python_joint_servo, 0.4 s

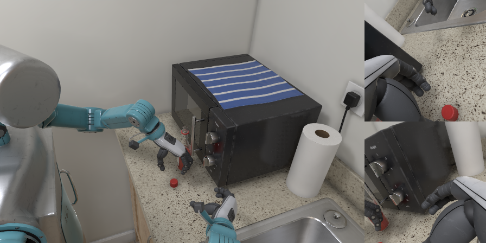R joints 67 52 -77 109 -97 20 -120, 488 -52 1032, -18 87 -47, 98 18 -3, 69, tips 15 5 125, 21 89 126, 4 89 125. L joints 46 36 -41 124 43 -88 27, 457 131 987, 0 1 -100, -87 50 1, 54, tips 15 -12 124, 21 -80 125, 4 -81 125. Torso joints 338. Camera 210 -517 1672, 32 75 -58, 93 -37 3
right.servo_j([1.171, 0.905, -1.346, 1.904, -1.695, 0.347, -2.095])
right.gripper.move(0.069)
right.move_thumb(0.015, 0.005, 0.125)
right.move_index(0.021, 0.089, 0.126)
right.move_middle(0.004, 0.089, 0.125)
left.servo_j([0.799, 0.625, -0.713, 2.156, 0.742, -1.542, 0.478])
left.gripper.move(0.054)
left.move_thumb(0.015, -0.012, 0.124)
left.move_index(0.021, -0.080, 0.125)
left.move_middle(0.004, -0.081, 0.125)
torso.move(0.338)

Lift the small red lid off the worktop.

right.servo_j([0.666, 0.789, -0.868, 1.785, -1.057, 0.427, -2.862])
right.move_thumb(0.015, 0.004, 0.125)
left.servo_j([0.762, 0.624, -0.733, 2.120, 0.705, -1.485, 0.461])
left.gripper.move(0.042)
left.move_thumb(0.015, -0.018, 0.124)
left.move_index(0.021, -0.076, 0.125)
left.move_middle(0.004, -0.078, 0.125)
torso.move(0.339)
